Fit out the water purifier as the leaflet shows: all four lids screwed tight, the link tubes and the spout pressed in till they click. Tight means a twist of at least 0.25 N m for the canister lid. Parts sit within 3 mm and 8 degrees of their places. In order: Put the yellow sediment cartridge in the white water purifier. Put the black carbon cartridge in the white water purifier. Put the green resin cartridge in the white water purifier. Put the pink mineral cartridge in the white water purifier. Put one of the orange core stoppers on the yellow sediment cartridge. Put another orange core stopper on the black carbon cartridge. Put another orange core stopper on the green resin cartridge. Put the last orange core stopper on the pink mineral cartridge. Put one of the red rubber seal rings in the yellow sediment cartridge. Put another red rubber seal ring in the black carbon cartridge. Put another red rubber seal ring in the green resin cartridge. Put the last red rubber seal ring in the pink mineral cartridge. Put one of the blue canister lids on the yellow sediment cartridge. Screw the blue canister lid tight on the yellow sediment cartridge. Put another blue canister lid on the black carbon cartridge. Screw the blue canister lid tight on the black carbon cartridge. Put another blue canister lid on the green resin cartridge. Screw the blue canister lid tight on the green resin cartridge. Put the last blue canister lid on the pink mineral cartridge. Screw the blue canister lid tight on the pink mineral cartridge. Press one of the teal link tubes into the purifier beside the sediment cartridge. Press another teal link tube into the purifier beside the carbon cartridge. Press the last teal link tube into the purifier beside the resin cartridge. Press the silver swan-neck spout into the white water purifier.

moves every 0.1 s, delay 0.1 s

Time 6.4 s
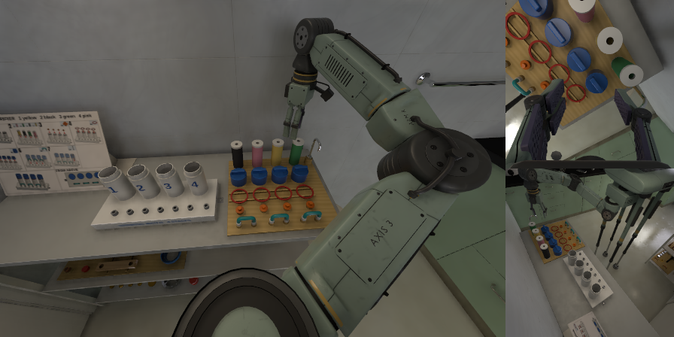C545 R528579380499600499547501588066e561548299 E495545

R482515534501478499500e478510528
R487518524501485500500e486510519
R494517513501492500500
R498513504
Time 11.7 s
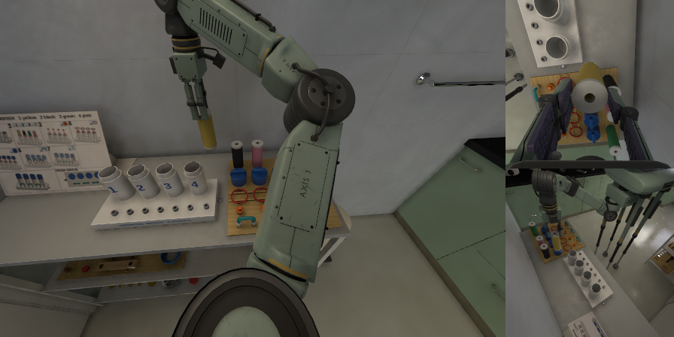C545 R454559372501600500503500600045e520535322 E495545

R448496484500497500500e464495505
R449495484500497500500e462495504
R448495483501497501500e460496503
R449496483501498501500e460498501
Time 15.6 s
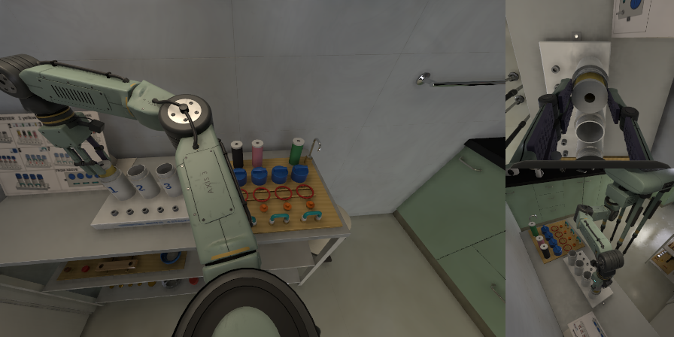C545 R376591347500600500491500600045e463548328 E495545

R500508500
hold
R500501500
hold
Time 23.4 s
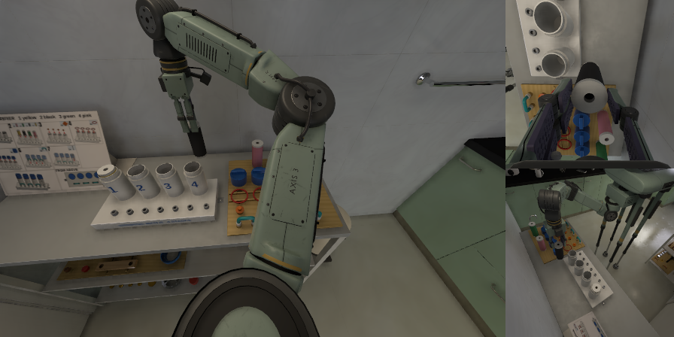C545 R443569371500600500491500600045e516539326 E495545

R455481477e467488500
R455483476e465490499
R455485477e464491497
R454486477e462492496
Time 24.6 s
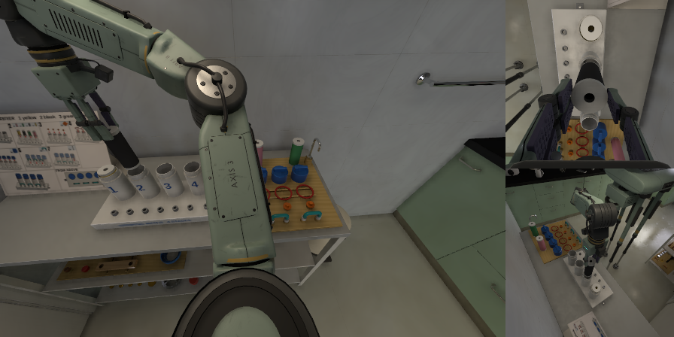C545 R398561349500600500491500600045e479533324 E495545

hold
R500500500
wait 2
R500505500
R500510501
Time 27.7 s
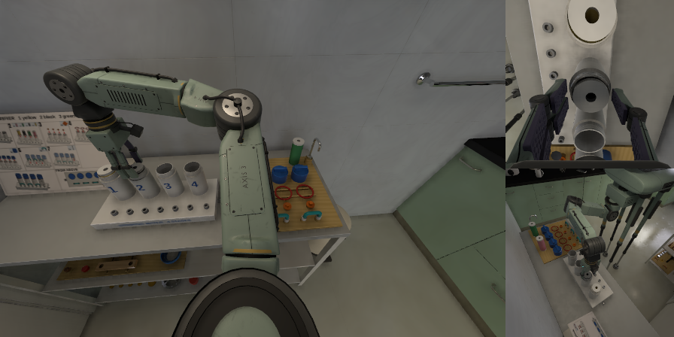C545 R398595349500600500491500600060e487547333 E495545

R518480506e514489496
R531484510e527491497
R542491513e537496498
R549497516e543499497
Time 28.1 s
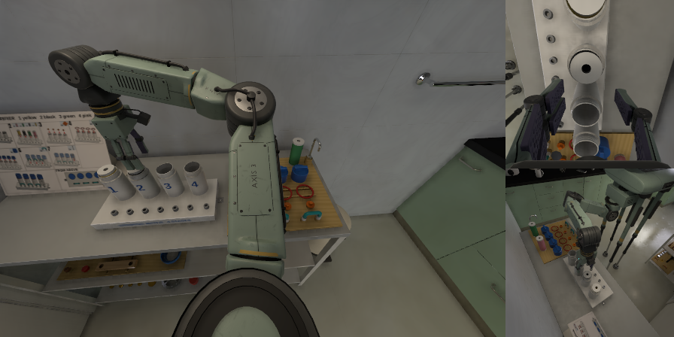C545 R408587352500600500491500600066e493543331 E495545

R550498517e542501495
R549498516e541502493
R548498516e538503492
R550498517e537504491
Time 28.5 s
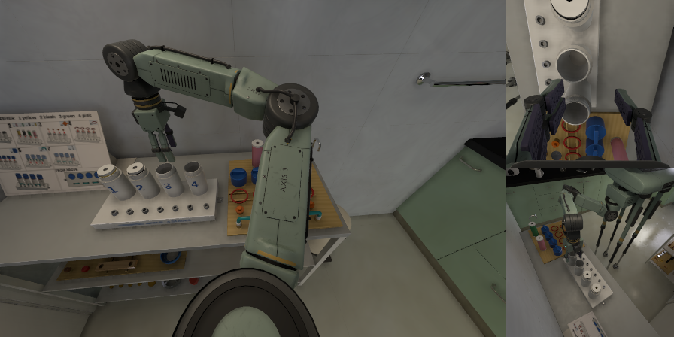C545 R430586359500600500491500600066e512543329 E495545

R550498516e536504489
R549498516e533504488
R548498516e530504488
R549499516e529504487
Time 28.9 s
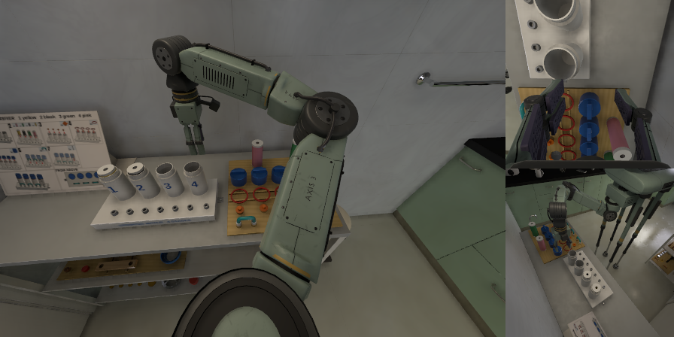C545 R452585366499600500491500600066e528545325 E495545

R549499516e527504486
R550498517e525505486
R550497516e523506487
R550498516e521505487
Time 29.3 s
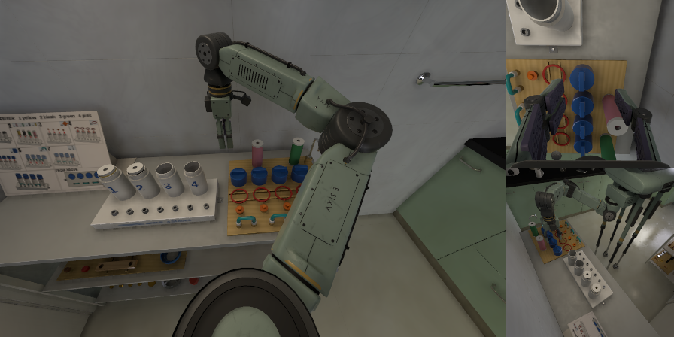C545 R475584374500600500491500600066e540547319 E495545

R549498516e518503487
R549498516e515503489
R550498517e513503490
R549499516e511503491
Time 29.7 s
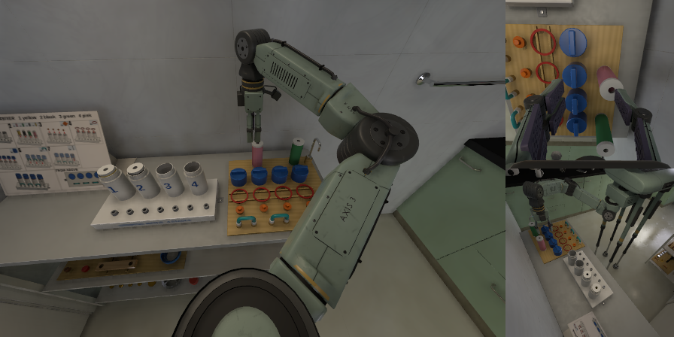C545 R497584381499600500491500600066e549549313 E495545

R549499516e509503493
R549498516e507502495
R548498516e504501496
R548499516e502501498
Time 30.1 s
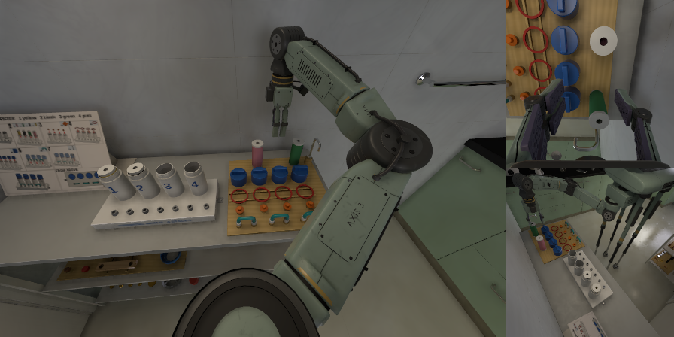C545 R519583388499600500491500600066e553551310 E495545

R547499516e499500501
R541504514
R528511509
R517515506
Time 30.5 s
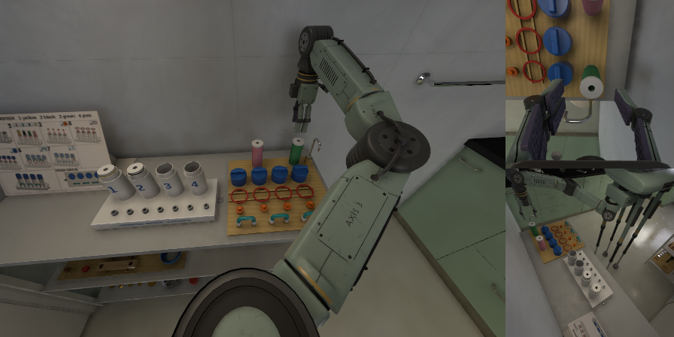C545 R538584394499600499491500600066e553552310 E495545

R506514503
R500510501
R499505500
R500502500
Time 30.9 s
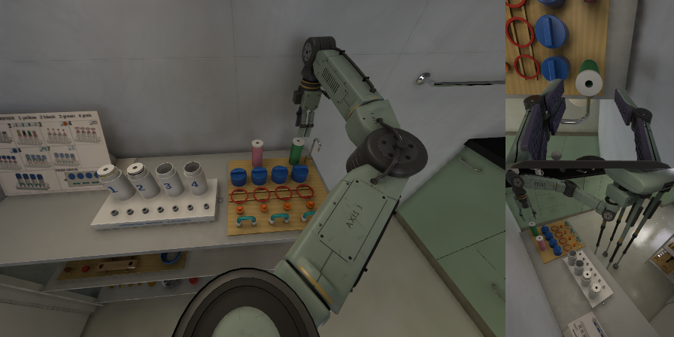C545 R541589395500600500491500600066e554555310 E495545

hold
hold
hold
R500505500
R500512499
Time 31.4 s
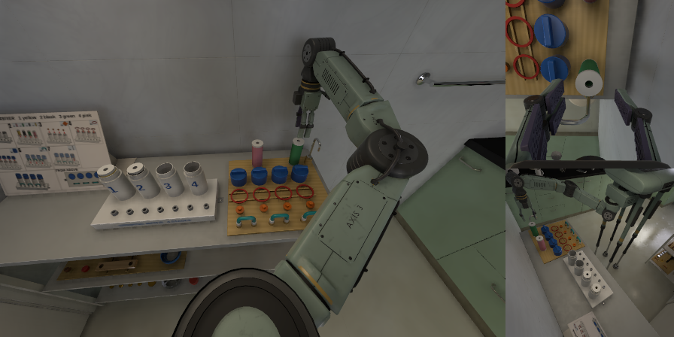C545 R541589395500600500491500600066e555555310 E495545

R501518499
R502520500e506507496
R501519500
R500516500
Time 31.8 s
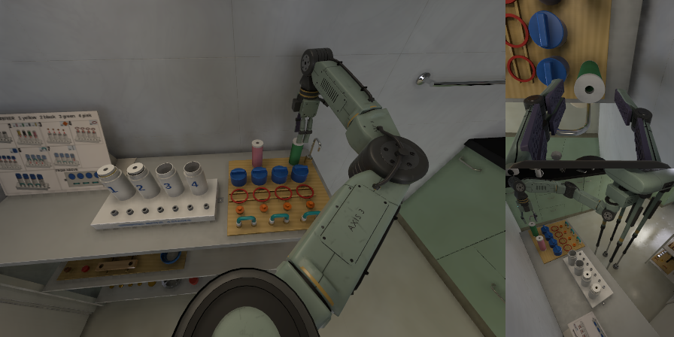C545 R541597395500600500491500600066e557558309 E495545

R500512500
R500507500
hold
hold
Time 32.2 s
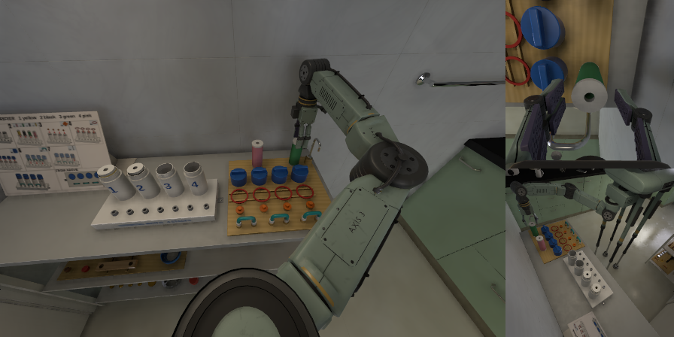C545 R541602395500600500491500600066e558561309 E495545

R500500500500500500460
R500500500500500500460
R500500500500500500460
R500500500500500500460
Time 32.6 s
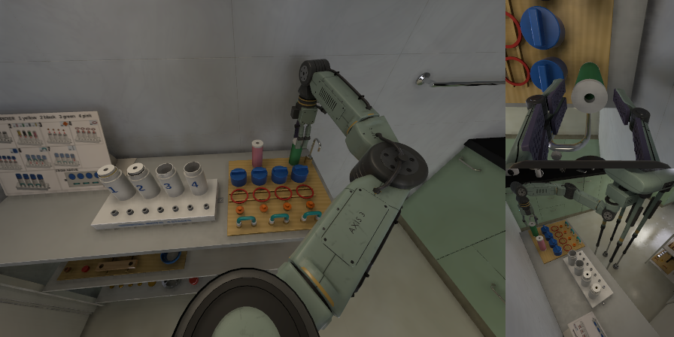C545 R541602395500600500491500600063e558561309 E495545

R500500500500500500460
R500500500500500500490
R500500500500500500490
R500500500500500500490
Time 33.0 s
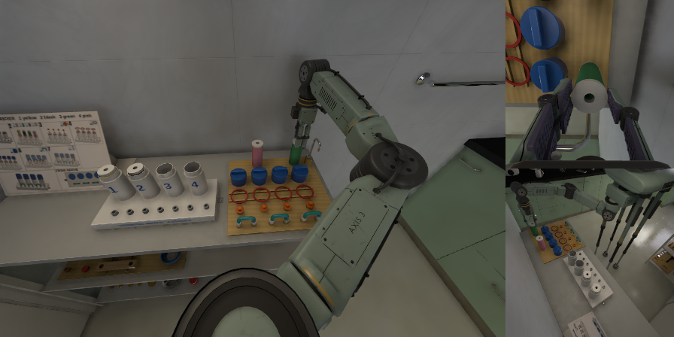C545 R541602395500600500491500600046e558561309 E495545

hold
hold
R499490499
R496479498
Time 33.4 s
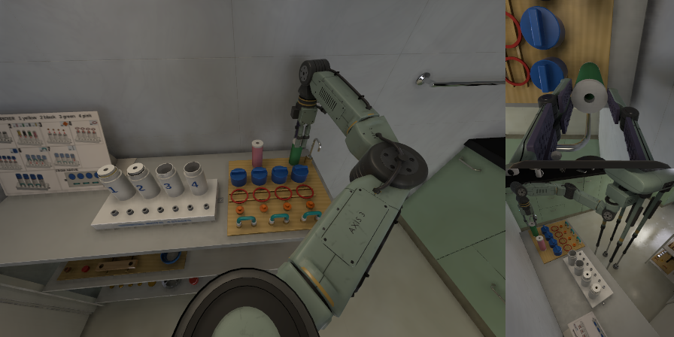C545 R541602395500600500491500600045e558561309 E495545

R486467495
R476460491e491477500
R468458488e490475500
R463460486e489478501
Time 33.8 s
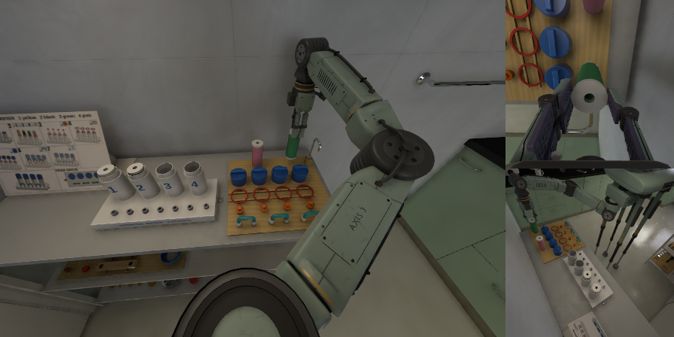C545 R533587392500600500491500600045e556555309 E495545

R460465486e489482501
R458469485e488483503
R455472484e487484503
R453476483e486485504
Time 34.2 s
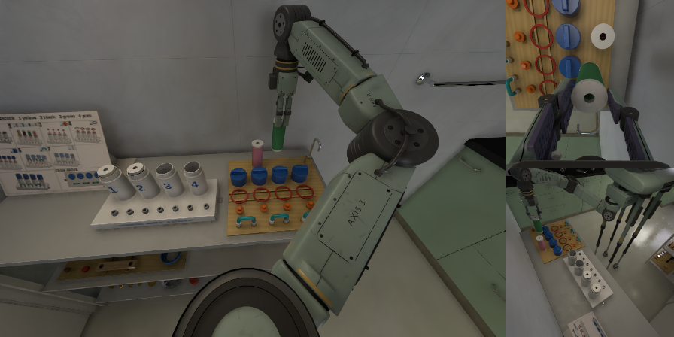C545 R515572385500600500491500600045e551546309 E495545

R452482483e486488505
R450486482e485489506
R449490482e483490507
R448491481e482491507
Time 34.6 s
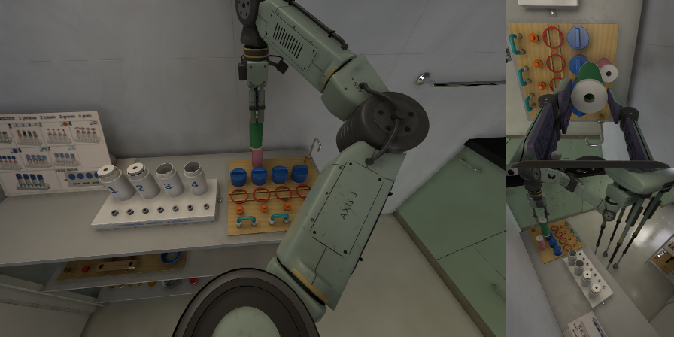C545 R494564378501600500491500600045e545540311 E495545

R449492481e480491508
R449492482e478490509
R449492482e476490509
R449492481e473490509
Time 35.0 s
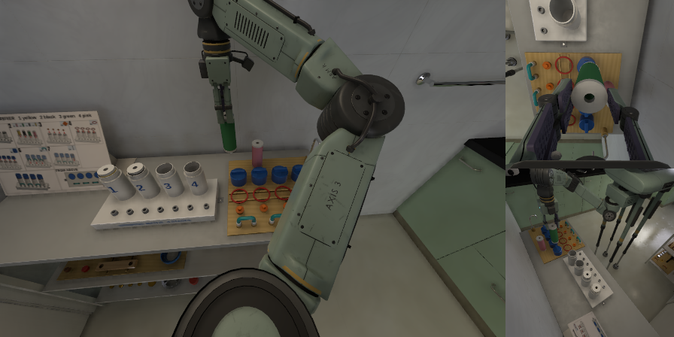C545 R471561369500600500491500600045e535536315 E495545

R450493482e471491508
R449492482e468490508
R449492482e466497512
R449492481e464503515
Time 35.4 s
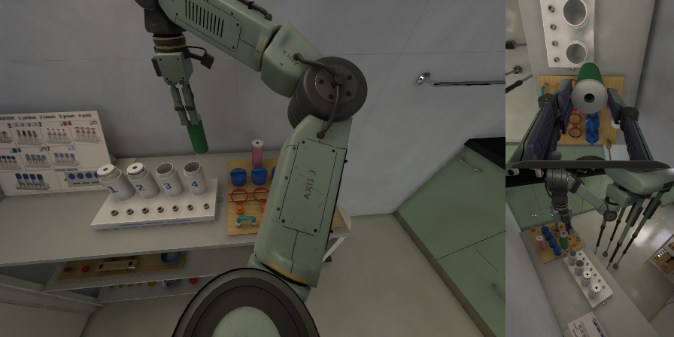C545 R448557361501600500491500600045e522531319 E495545

R449495481e462501511
R451497482e463496506
R460503486e471498504
R471509490e481501503
